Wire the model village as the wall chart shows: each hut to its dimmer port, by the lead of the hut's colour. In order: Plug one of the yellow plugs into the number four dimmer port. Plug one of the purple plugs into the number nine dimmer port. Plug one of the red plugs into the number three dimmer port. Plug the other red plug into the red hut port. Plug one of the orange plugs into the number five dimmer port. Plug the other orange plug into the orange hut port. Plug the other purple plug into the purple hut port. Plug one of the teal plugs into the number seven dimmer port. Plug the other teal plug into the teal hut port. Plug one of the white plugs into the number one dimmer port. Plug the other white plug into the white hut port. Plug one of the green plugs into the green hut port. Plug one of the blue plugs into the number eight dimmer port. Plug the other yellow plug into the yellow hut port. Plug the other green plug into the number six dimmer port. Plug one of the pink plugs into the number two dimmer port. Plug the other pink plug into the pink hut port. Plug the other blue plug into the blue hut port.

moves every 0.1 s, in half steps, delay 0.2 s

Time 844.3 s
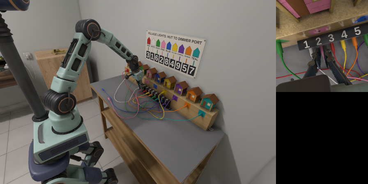C531 R511634485527594521562500421011e442519420

R498500498500500500510
hold
hold
hold
R496490496
R488472489500498500500
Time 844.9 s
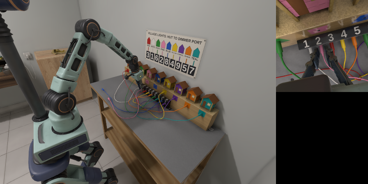C531 R510634485527594521562500421021e442518419

R481456483500488500500
R475454479500474500500
R471458475500468500500
R469460473500466502500
R465464472498464502500
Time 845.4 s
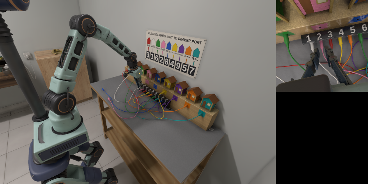C531 R506625481525594525571500430021e439511409

R461470472498464502500
R453478474500464502500
R453488474500466502500
R451496474500466502500
R449500476500464502500
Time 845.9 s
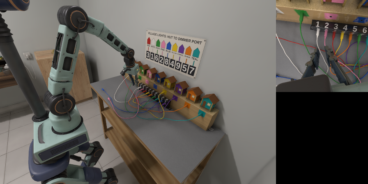C531 R496618474516594531589500455021e436506397

R449504476500464502500
R449510478498464502500
R449512480498464500500
R449514482500464500500
R449516484500466502500
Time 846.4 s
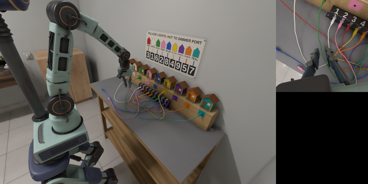C531 R481618467504594534600500490021e432503388

R449518486500464502500
R449520486500464502500
R449520486498466502500
R449520488498464500500
R449520488500464500500
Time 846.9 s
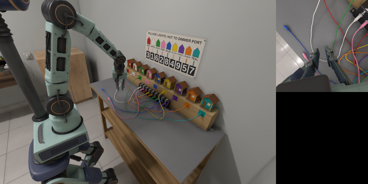C531 R468623463493594534598500520021e431502387

R449520488500466502500
R449520486500464502500
R453518488500468500500
R458516490500476500500
R470512495500486502500
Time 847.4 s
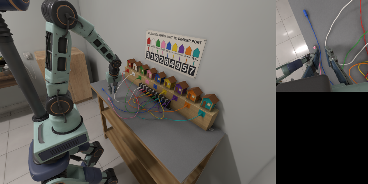C531 R454628460483594529586500552021e431502387

R486506497500494502500
hold
hold
R485512511500508500496
R471524523500516500500
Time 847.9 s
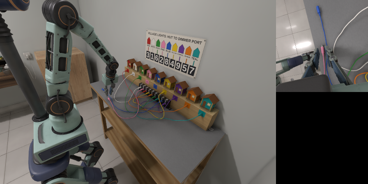C531 R448631458479594527579500562021e431502388

R467532528500518500500
R469536525500518500500
R479536515500512500500
R494528506e511508523
R510516502
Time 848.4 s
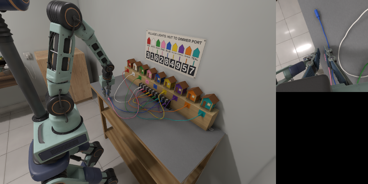C531 R441637463482594529586500551017e433504392

R520506501
R522500491
R519500479
R515500473
R515500473
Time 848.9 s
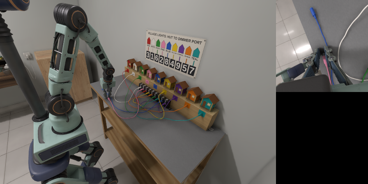C531 R444641463483594530587500550017e436505395

R515502475
R513502479
hold
hold
hold
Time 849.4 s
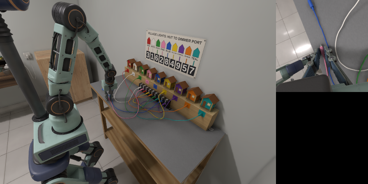C531 R448642457483594530587500550017e437505392

R500502498500500500483
hold
hold
hold
hold
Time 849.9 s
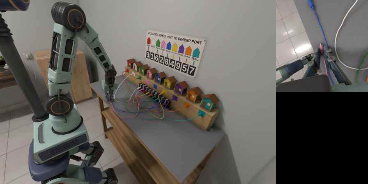C531 R448642456483594530587500550012e437504391

hold
hold
hold
R504480502498506500500
R512458503498514500500
R528454507500524500500
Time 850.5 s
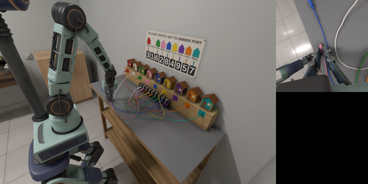C531 R448640456483594530588500548011e435504391

R543462512500530500500
R553466514500534500500
R553468514500536500500
R555468515500536498500
R557466515500536498500
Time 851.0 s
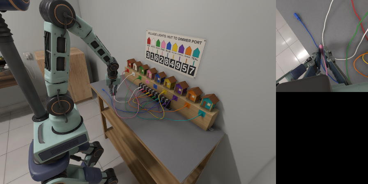C531 R459629459492594533598501522011e429502387

R555468515500536498500
R553470516500534500500
R555470519500534500500
R557472519500536498500
R557478519500536498500
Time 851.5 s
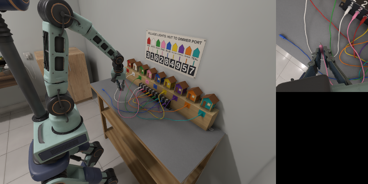C531 R473621463502594534600501492011e428502386

R559482521500536498500
R559486523502536498500
R559488525502536498500
R559494527500536498500
R559498531500536498500
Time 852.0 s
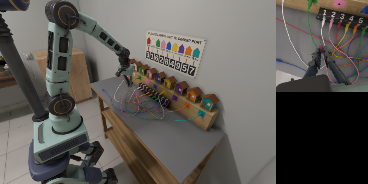C531 R489616468514594531591500459011e431503391

R557502533500536498500
R557504533500536498500
R554508537500534498500
R548510538502532498500
R540510534502522498500
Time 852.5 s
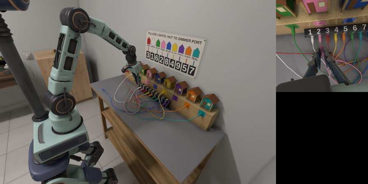C531 R505616477523594524572500431011e437508402

R533510526500510498500
R519506515
hold
R500498500502500500500
hold
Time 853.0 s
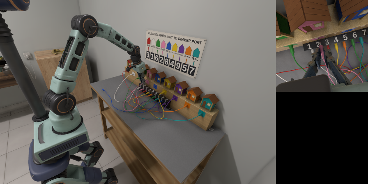C531 R513618484527594521562500421011e442514412

hold
R502498504500502500500
R506498506
R510498508
R512500511
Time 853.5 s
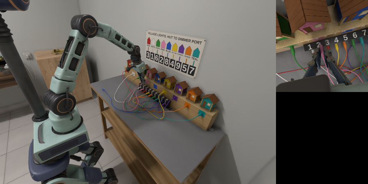C531 R514618485527594521561500421011e442514412

R513500513500500498500
R517500513
R519496513
R521494515
R521494515
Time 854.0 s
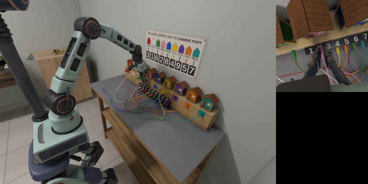C531 R517618487526594520561500421011e444517415

R517496513
R506498502
R498500498
R498500496
R498500496
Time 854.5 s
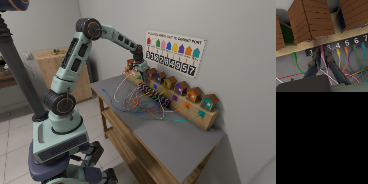C531 R518618488527594521561500421011e444517415

hold
hold
R498500496500500502510
hold
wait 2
R494490496
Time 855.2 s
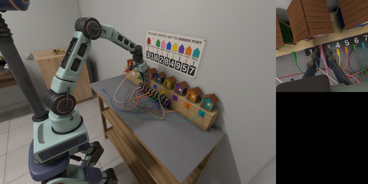C531 R517618487527594521561500421020e444516415

R485472487500496500500
R469466475500488500500
R452478460500476500500
R440490457500466500500
R434496461498464502500
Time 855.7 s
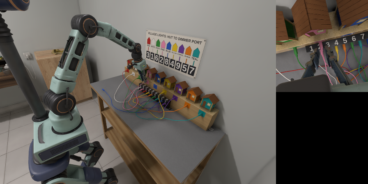C531 R514613484526594523564500424021e441513410

R429500471498464502500
R425504485500464502500
R424504498500464502500
R426506509498464502500
R423508514498464502500
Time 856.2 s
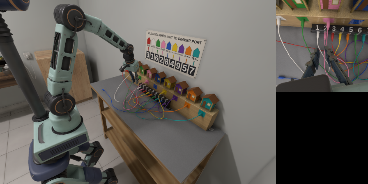C531 R493612476517594531588500452021e433504395

R423510516500464502500
R425508517500464502500
R427508517500464502500
R425508517500464502500
R425508517500464502500
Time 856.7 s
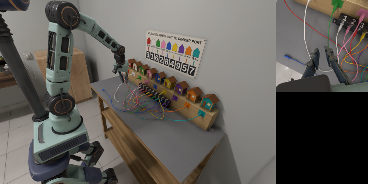C531 R473614480506594534599500484021e430503393

R427508519500464500500
R427512519500464500500
R427518519500464502500
R427522521500464502500
R431526525500464502500
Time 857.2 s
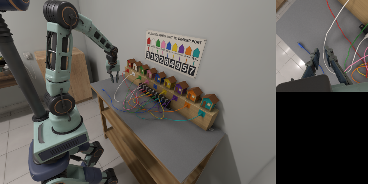C531 R454617484496594534599499515021e429503393

R435532525500464500500
R437536525500466500500
R437536525500466502500
R447532524500470502500
R457528520500478500500
